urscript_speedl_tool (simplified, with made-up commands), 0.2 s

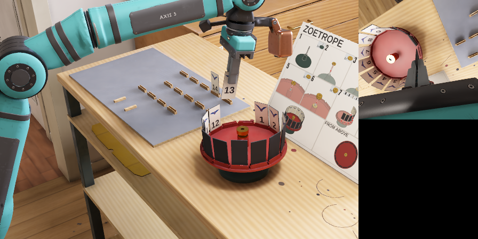R 77 679 1346, -18 98 -6, -29 1 96, 1. Camera 888, -4 51 86, 100 8 0

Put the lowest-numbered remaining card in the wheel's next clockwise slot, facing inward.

speedl(in_tool([0.001, 0.001, -0.004, -0.01, 0.02, 0.00]), a=5)
rq_move(254)
